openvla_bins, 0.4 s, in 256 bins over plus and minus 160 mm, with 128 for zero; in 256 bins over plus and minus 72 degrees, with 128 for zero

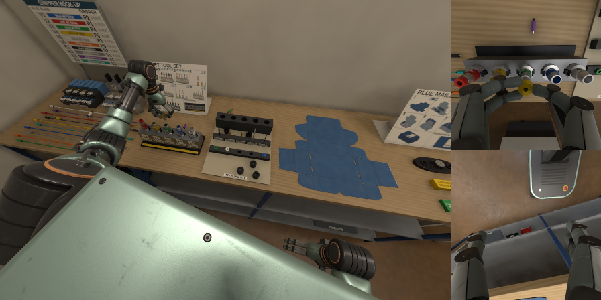R 307 393 568, 0 54 84, -91 -35 23, 126, tips 0 -75 146, 12 74 147, -12 74 147. L -309 -169 758, 0 55 84, 97 20 -14, 13, tips 0 17 129, 12 -13 131, -12 -12 131. Base. Head 24 57. Camera 737, 0 -55 -84

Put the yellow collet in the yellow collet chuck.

126 128 128 128 128 128 255 128 128 128 128 128 128 128 128 128 127 128 128 128 128 128 0 128 128 128 128 128 128 128 128 128 135 155 134 128 128
